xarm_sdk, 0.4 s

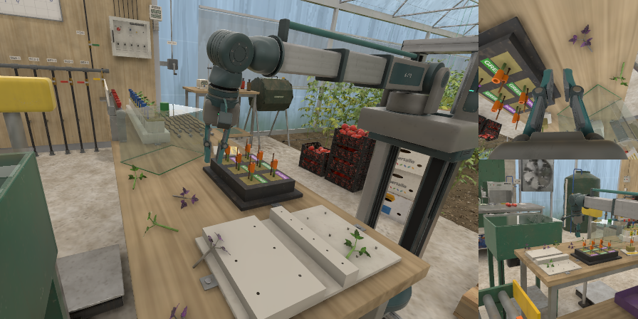R 886 45 977, 5 -16 -99, 95 -29 9, 15. Camera 1099 543 1174, -46 -81 -35, -88 47 7
arm.set_servo_cartesian([885.7, 44.9, 977.3, 174.7, 7.9, 72.2])
arm.set_gripper_position(133)

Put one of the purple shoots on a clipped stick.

arm.set_servo_cartesian([954.5, 29.0, 916.9, 179.5, 14.8, 111.5])
